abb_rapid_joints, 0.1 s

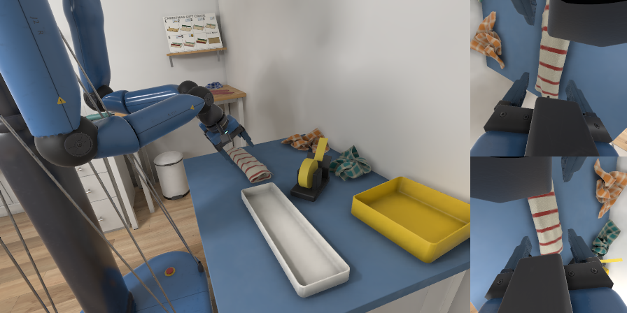R joints -36 -8 104 -8 -67 -62, 435 9 81, 48 19 -86, 86 10 50, 76. L joints -20 -18 113 -6 -65 -65, 423 115 80, 50 -8 -86, -86 -10 -50, 76. Torso joints 753. Base. Camera 275 -688 397, 18 89 -42, 97 -24 -10
T_ROB_R: MoveAbsJ [-36.1,-7.7,104.3,-7.7,-66.7,-61.6], vmax, fine, tool0;
T_ROB_R: g_MoveTo 75.8;
T_ROB_L: MoveAbsJ [-19.8,-17.6,112.9,-6.2,-65.1,-64.7], vmax, fine, tool0;
T_ROB_L: g_MoveTo 76.3;
Set_torso [752.9];
Set_base [0.0,0.0,0.0];

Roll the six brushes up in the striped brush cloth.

T_ROB_R: MoveAbsJ [-35.7,-7.3,104.0,-7.0,-67.0,-62.1], vmax, fine, tool0;
T_ROB_R: g_MoveTo 78.8;
T_ROB_L: MoveAbsJ [-19.1,-17.4,112.4,-5.3,-65.0,-65.4], vmax, fine, tool0;
T_ROB_L: g_MoveTo 79.3;
Set_base [-0.1,0.0,0.0];
